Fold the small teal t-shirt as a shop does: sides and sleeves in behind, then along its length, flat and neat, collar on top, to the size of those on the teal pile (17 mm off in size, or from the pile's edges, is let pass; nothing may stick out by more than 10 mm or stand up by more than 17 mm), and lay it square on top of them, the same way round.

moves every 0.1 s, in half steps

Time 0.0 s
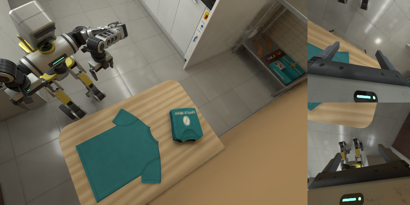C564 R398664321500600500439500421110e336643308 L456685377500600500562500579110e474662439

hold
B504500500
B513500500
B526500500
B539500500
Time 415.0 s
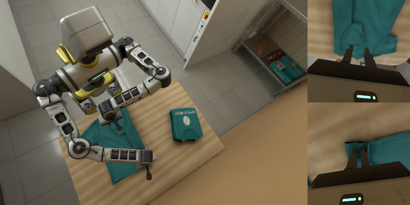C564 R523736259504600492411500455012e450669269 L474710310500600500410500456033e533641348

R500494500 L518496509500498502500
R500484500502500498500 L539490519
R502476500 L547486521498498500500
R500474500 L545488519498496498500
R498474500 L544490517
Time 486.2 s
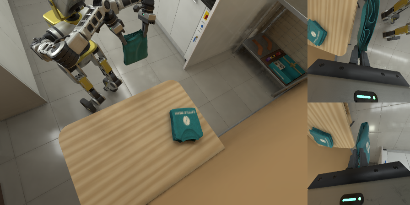C564 R486661417544589492446534577007e435624355 L511662435493590456446534577007e509649521

B511501579
B510501578
B510501576
B510500572
B509500567
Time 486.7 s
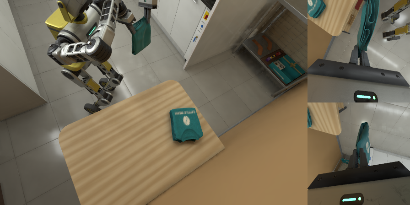C564 R496661440544590505425534558007e466624366 L515662465506590456426534558007e487649546

B508501562
B507501556
B506500549
B505500541
B505500533
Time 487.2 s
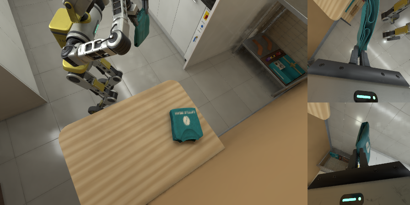C564 R498661456543590513416534542007e484624378 L512662484515590458416534543007e468649559

L502500500 B504500524
R502500498 L502500498 B502500515
hold
B507500501
B519500500
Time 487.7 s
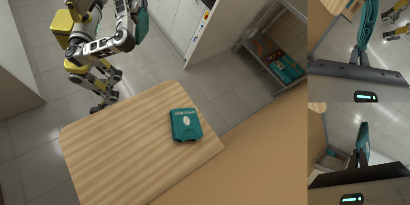C564 R499661461542589516413534537007e489624382 L511661490518590460414534537007e465649561

B533500500
L506502500 B544500500
B553500500
B558500500
B561500499
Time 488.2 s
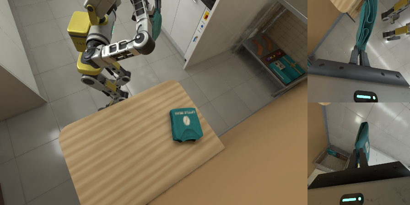C564 R525661460542589516413534537007e514624381 L537661489517590460414534537007e490649560

B560500499
B557500500
B550500500
B540500500
B528500500
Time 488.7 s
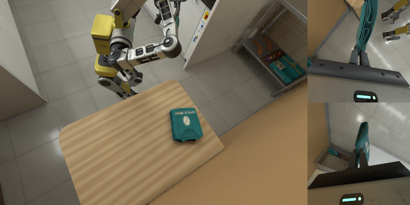C564 R555662459541590516413533537007e543624380 L567662488517590460413533538007e519649559

B516500500
R496498500 B505500498
B501500492
B502500483
B505500473
